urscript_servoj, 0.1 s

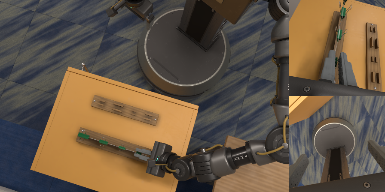R joints 142 -7 -136 144 -21 4 -141, 300 -99 308, 0 0 -100, 0 -100 0, 110. L joints 77 43 -108 79 -17 18 -113, 639 206 145, 31 -70 -64, -92 -40 0, 8. Torso joints 760. Camera 636 225 1321, -14 -12 -98, -65 76 0
servoj([2.4857, -0.1167, -2.3701, 2.5093, -0.3669, 0.0617, -2.4609]) # right
rq_move(0) # right
servoj([1.3388, 0.7423, -1.8886, 1.3848, -0.2915, 0.3211, -1.9802]) # left
rq_move(236) # left
set_torso([0.760])

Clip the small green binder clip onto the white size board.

servoj([1.3384, 0.7419, -1.8886, 1.3833, -0.2913, 0.3223, -1.9804]) # left
rq_move(148) # left
